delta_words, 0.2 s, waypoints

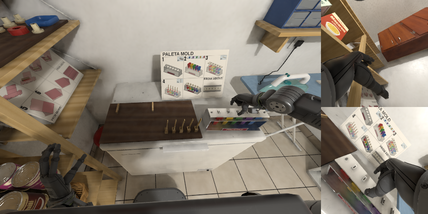R 364 439 353, 2 100 6, -20 -5 98, 32, tips 12 9 105, 12 71 105, 5 36 62, -8 34 55, -18 33 50. L -281 372 121, 10 -6 99, 30 95 2, 81, tips 13 10 103, 18 -89 104, 3 -90 105, -11 -90 102, -24 -88 86. Base. Head -3 50. Camera 587, 0 77 64, 100 0 0

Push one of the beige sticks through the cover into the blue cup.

R left 36 up 1 near 10 tipaway 6 ccw 16 tipright 3 close 15t500510500i500488500m500500500r500500500l501500500 L right 0t500500500i500500500m500500500r500500500 B500500500 E501500
